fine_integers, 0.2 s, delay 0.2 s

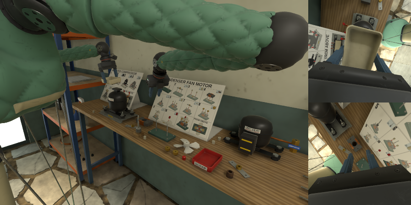R 576 -271 205, 29 36 -89, 77 -63 0, 39. L 637 100 242, 2 -24 -97, -97 24 -8, 84. Base. Camera -228 -720 459, 83 47 -31, 49 -87 0
57553,-27124,20512,-25921,-12254,-6357,3919,63737,10029,24221,18378,-23639,3065,8377,0,0,0

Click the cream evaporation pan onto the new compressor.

57561,-27159,20497,-25920,-12251,-6360,3919,62121,6002,23245,18163,-23577,4798,7396,5,-2,-4
